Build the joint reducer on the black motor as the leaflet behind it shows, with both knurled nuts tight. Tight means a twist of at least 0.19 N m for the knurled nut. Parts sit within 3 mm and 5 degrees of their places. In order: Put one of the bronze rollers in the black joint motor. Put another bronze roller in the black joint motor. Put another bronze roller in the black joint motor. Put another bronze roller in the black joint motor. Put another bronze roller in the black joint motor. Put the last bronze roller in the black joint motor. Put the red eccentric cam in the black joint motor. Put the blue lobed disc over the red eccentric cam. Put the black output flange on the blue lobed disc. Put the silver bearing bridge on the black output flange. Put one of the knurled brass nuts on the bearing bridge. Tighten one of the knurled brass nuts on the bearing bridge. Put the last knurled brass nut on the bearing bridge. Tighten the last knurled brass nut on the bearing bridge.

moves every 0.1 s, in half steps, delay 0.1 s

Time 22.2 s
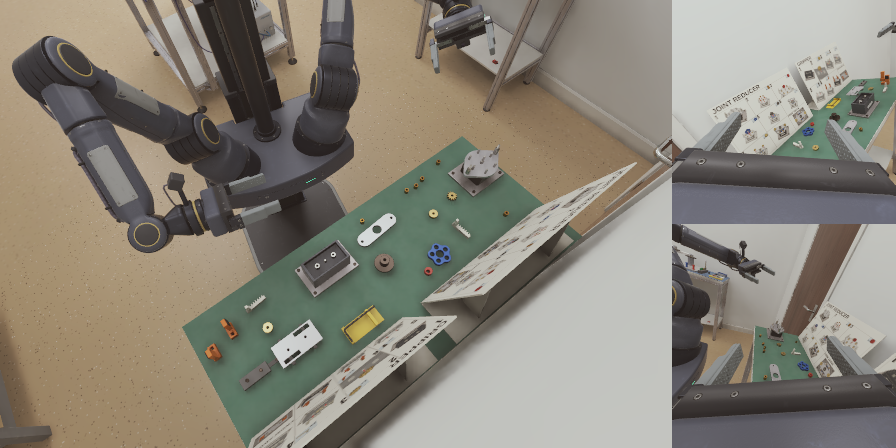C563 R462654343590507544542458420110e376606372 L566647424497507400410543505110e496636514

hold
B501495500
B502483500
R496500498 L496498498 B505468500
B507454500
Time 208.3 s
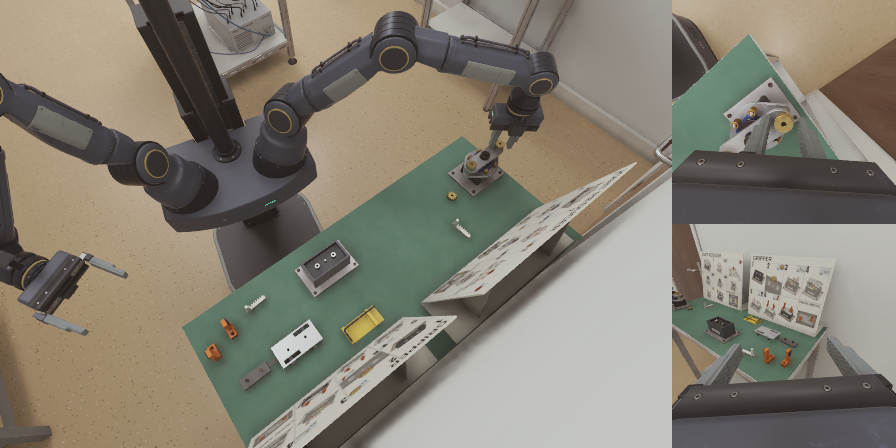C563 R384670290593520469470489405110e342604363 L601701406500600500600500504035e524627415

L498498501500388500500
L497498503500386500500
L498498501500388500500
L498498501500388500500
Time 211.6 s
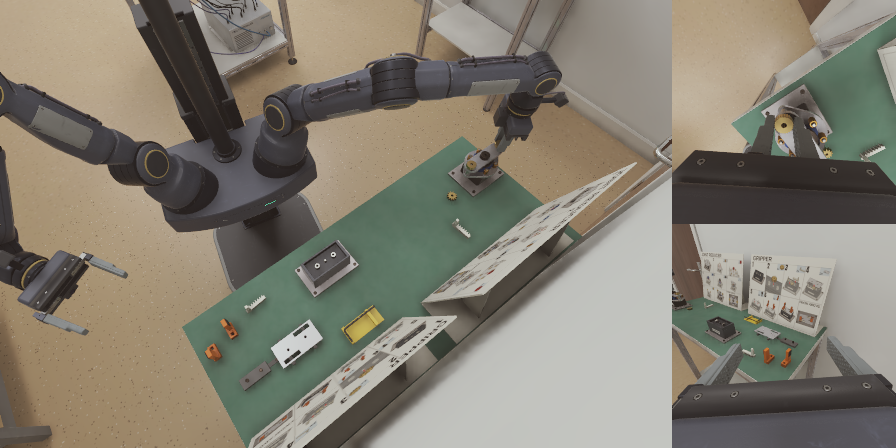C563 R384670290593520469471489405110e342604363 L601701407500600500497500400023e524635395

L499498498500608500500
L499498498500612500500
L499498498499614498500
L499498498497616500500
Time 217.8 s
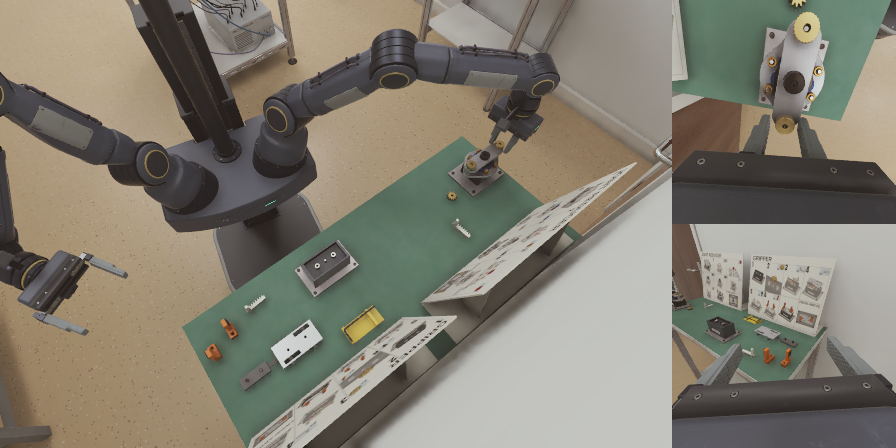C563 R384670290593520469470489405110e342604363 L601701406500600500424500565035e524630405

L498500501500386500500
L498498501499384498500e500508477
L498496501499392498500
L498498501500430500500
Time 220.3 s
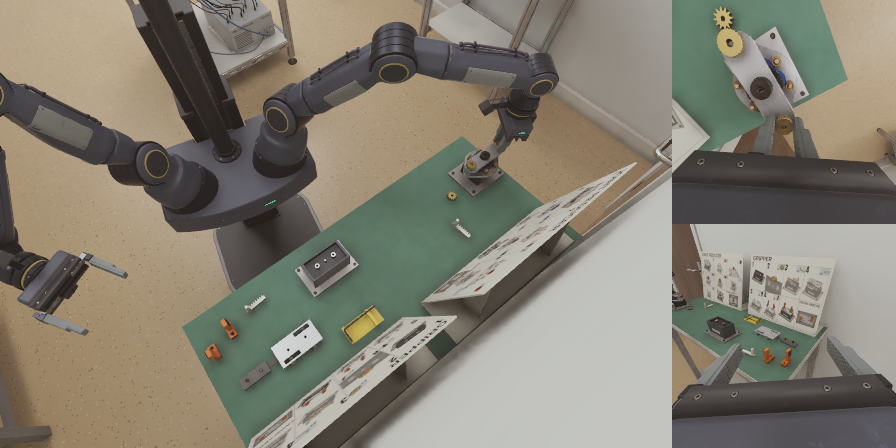C563 R384670290593520469471489405110e342604363 L600701407499600500505500600023e524629408

L502498499499616498500
L502498499499616498500
L500498497499616498500
L500498497500610500500
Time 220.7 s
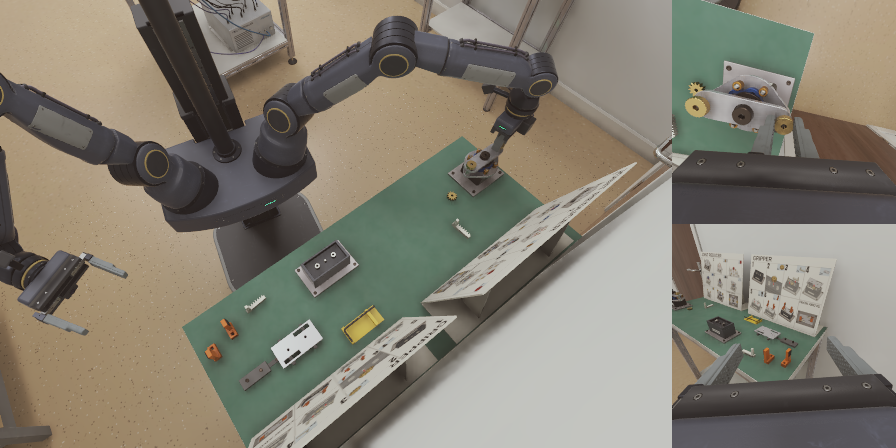C563 R384670290593520469471489405110e342604363 L601701407500600500575500566023e524628412

L499498498500574500500
L497498500498530501500
hold
L497498503500502500500
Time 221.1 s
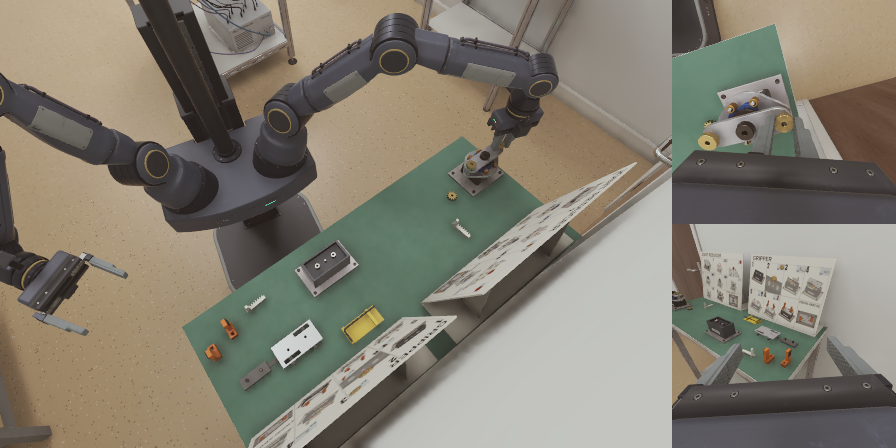C563 R384670290593520469470489405110e342604363 L601701406500600500596500529023e524628414

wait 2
L497498503500516500500
L497498503500530500500
L498498501500538500500
L498498501500540500500
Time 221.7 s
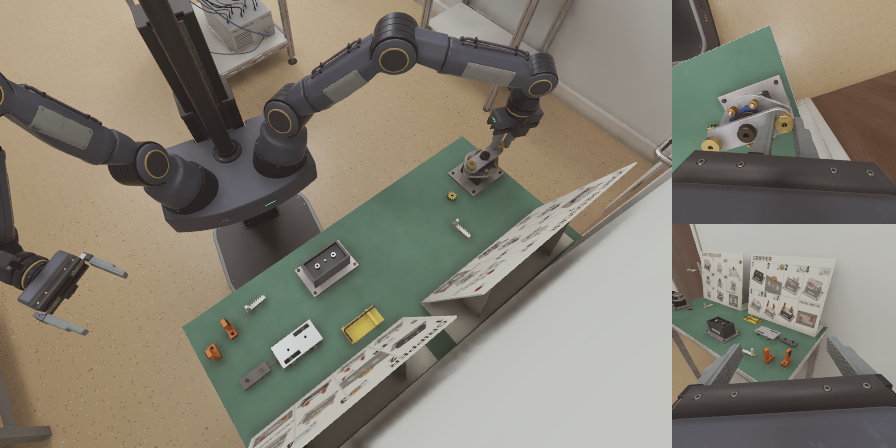C563 R384670290593520469470489405110e342604363 L601701406500600500598500520023e524628415

L498498501500540500500
L498498501500536500500
L498498501500524500500
hold
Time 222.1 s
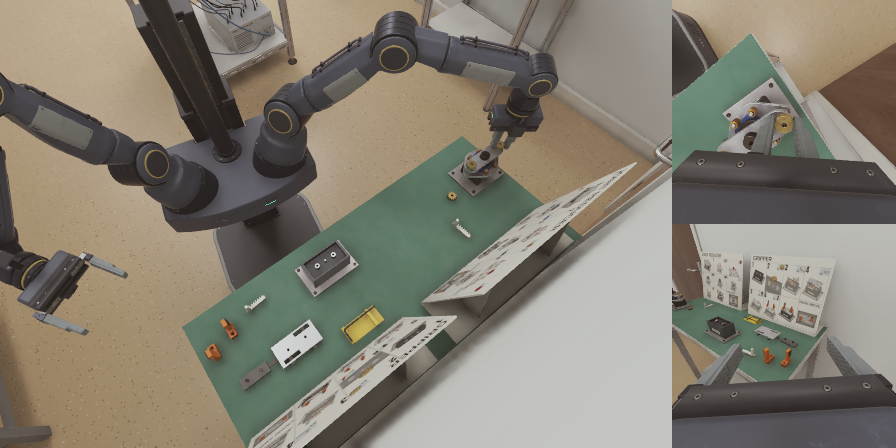C563 R384670290593520469470489405110e342604363 L601701406500600500600500494023e525628416

hold
L498498501499502498510
L498498501499502498507
hold
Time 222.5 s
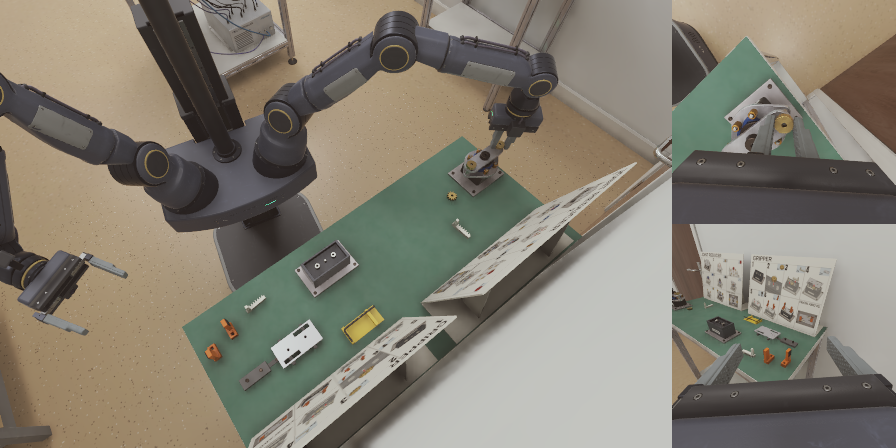C563 R384670290593520469470489405110e342604363 L601701407500600500600500490023e524628416

L498498501500500500500
hold
hold
hold
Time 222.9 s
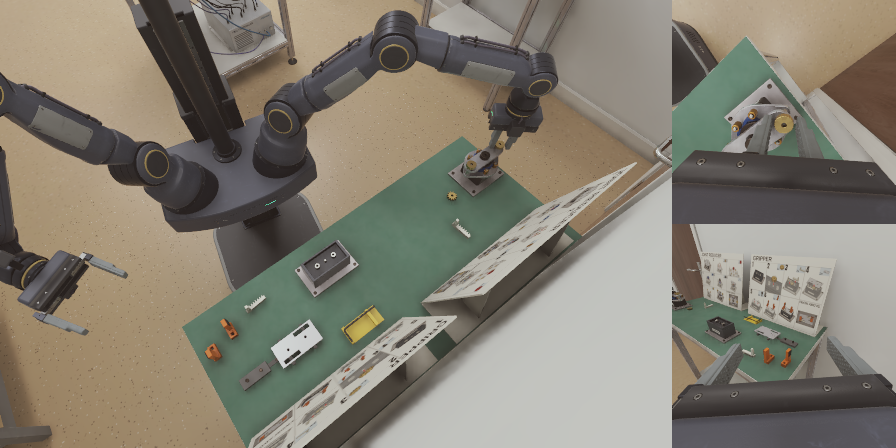C563 R384670290593520469470489405110e342604363 L601701407500600500599500490030e525628416

hold
L498480501
L497462500
L491446502
L481442502
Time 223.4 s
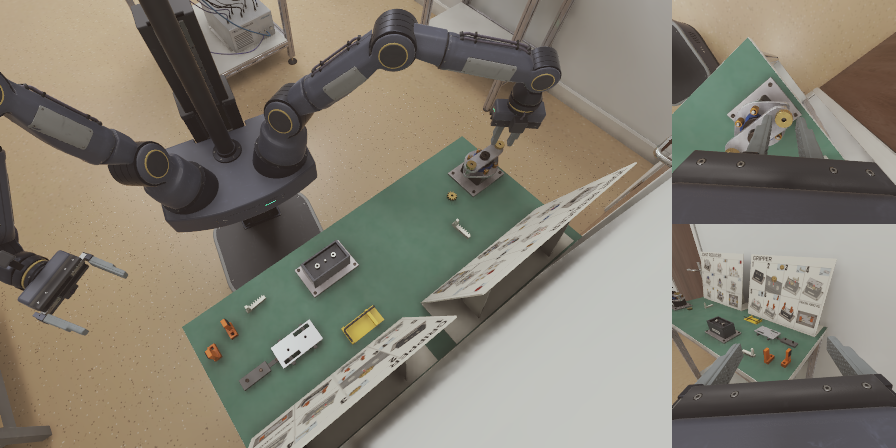C563 R384670290593520469470489405110e342604363 L601696406500600500599500490030e524627416

L475448505500500490500
L473458504498500481500
L468464505497500474500
L464466506498500468500
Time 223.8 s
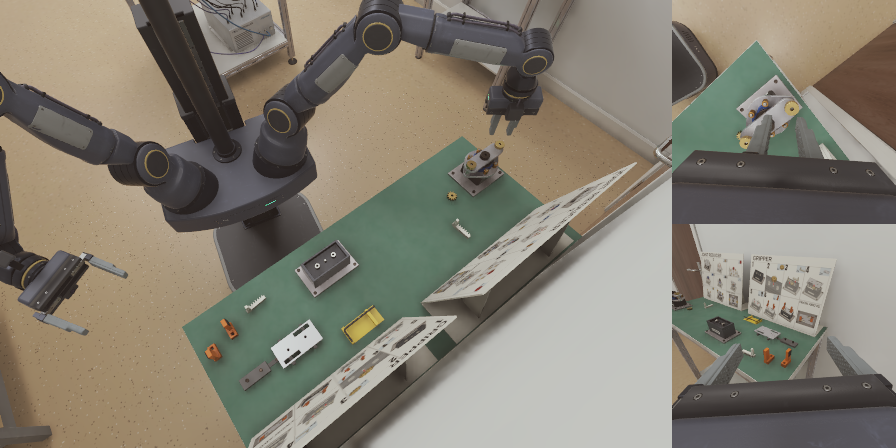C563 R384670290593520469470489405110e342604363 L596687407508600499599492490030e516619419

L457466507497500464500
L451464506497500464500
L451466506495500465500
L453468505495500468500
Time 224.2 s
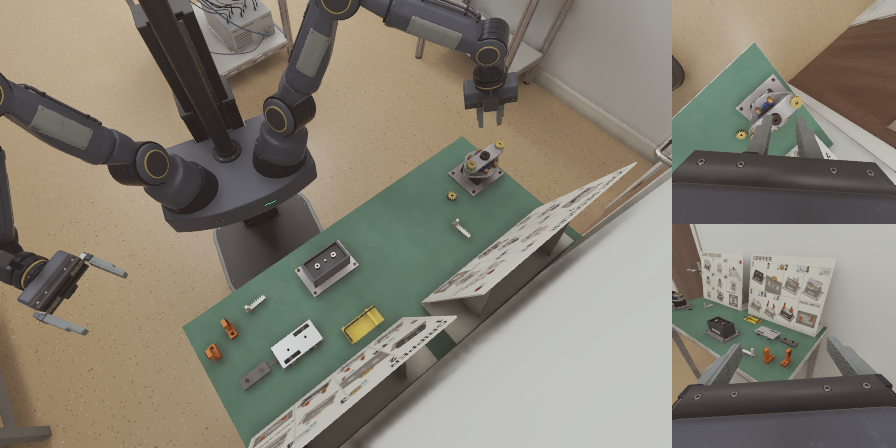C563 R384670290593520469470489405110e342604363 L587680408533594496594467490030e497606429

L461474506497500474500
L470478504498500481500
L484490503498500488500
L493496501
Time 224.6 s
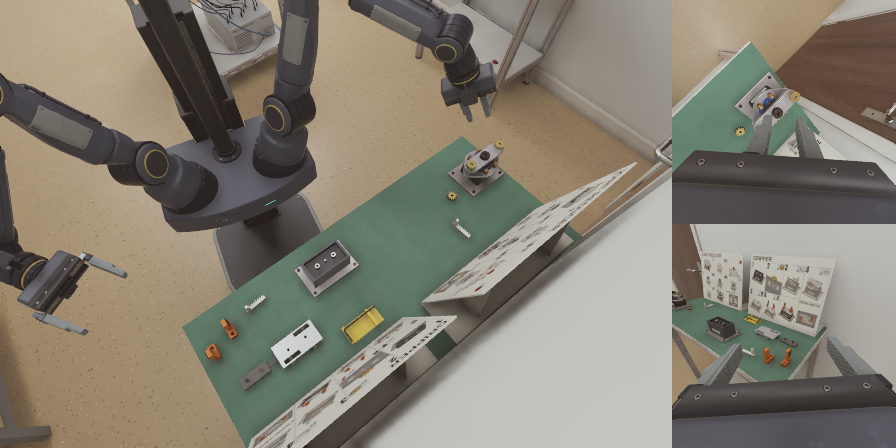C563 R384670290593520469470489405110e342604363 L580675409549587494587451492030e482602440

hold
hold
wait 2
L501500504
hold
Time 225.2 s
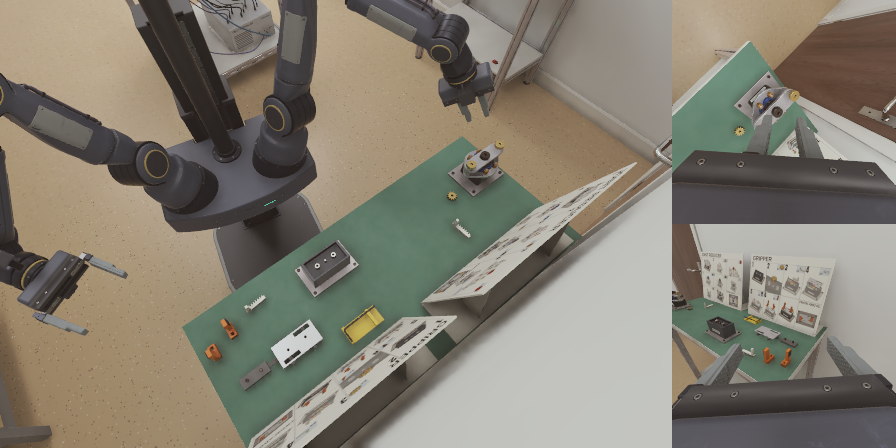C563 R384670290593520469470489405110e342604363 L580675409550586494586450492030e481602441

hold
hold
hold
hold
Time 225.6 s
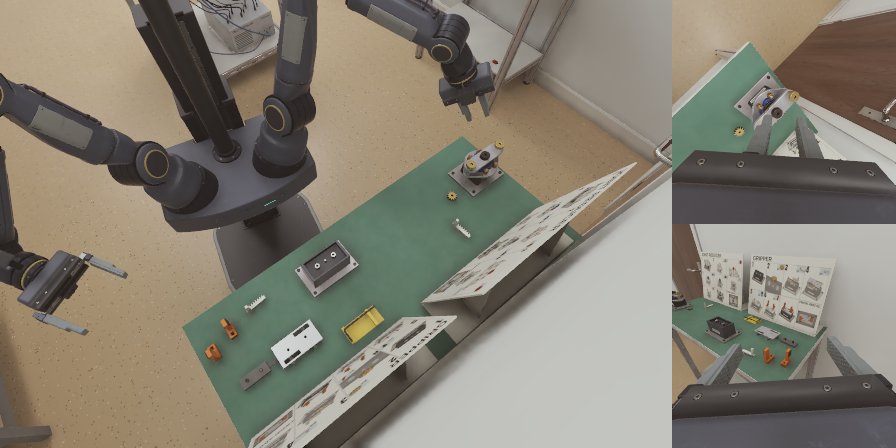C563 R384670290593520469470489405110e342604363 L580675409550586494586450492030e481602441

hold
hold
hold
hold
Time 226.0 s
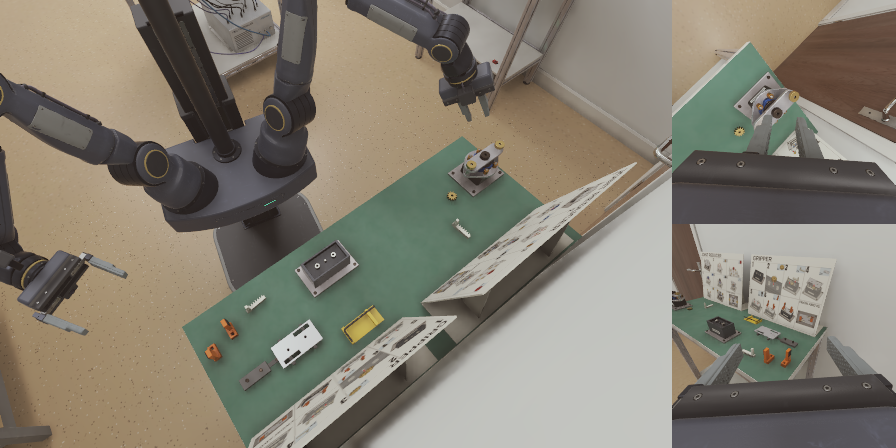C563 R384670290593520469470489405110e342604363 L580675409550586494586450492030e481602441

hold
hold
hold
hold
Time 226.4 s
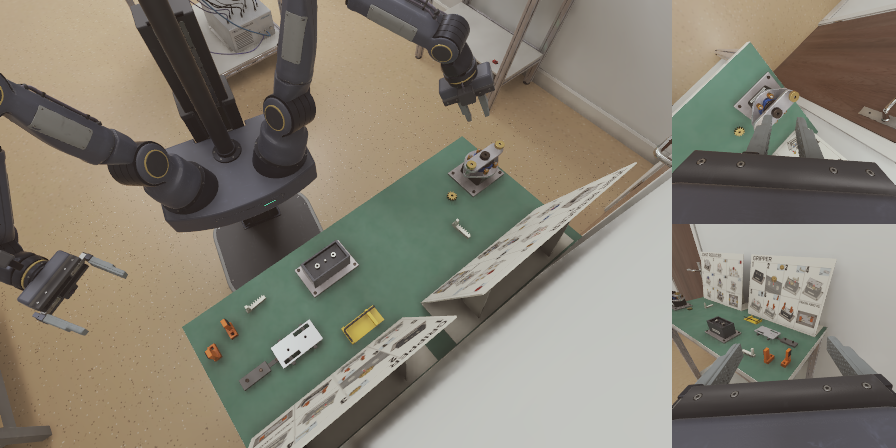C563 R384670290593520469470489405110e342604363 L580675409550586494586450492030e481602441

done
